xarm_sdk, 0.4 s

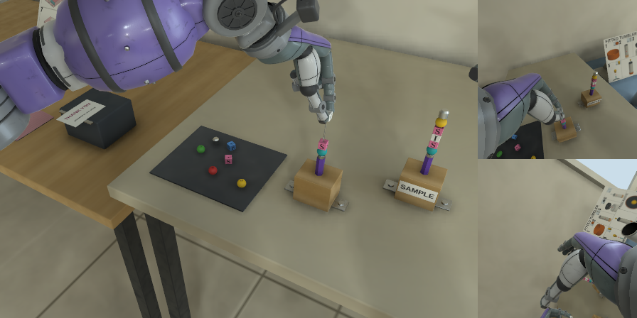R 488 -339 334, 78 61 12, 62 -78 -10, 96, tips 15 -12 123, 21 106 124, 4 106 125, -13 107 122. L 637 -159 167, -10 -37 -92, -98 18 3, 0, tips 15 -36 125, 16 -59 126, 7 -43 68, -10 -41 60. Camera 130 -214 500, 72 26 -64, 32 -95 -3
right.set_servo_cartesian([487.8, -338.7, 334.2, -39.2, -81.3, -102.4])
right.set_gripper_position(850)
right.move_thumb(15.0, -12.0, 123.1)
right.move_index(21.1, 105.7, 124.2)
right.move_middle(4.0, 106.2, 125.3)
right.move_ring(-12.5, 106.7, 121.6)
left.set_servo_cartesian([637.0, -159.4, 167.5, 178.0, -22.5, -99.6])
left.set_gripper_position(3)
left.move_thumb(15.2, -35.7, 124.6)
left.move_index(15.7, -58.6, 125.7)
left.move_middle(6.7, -43.5, 67.8)
left.move_ring(-9.9, -40.9, 60.0)

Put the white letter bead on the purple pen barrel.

left.set_servo_cartesian([636.9, -159.6, 163.1, 177.9, -22.5, -99.6])
left.move_thumb(15.9, -42.2, 122.8)
left.move_index(16.6, -52.2, 123.8)
left.move_middle(6.7, -43.4, 67.6)
left.move_ring(-9.8, -41.0, 59.9)
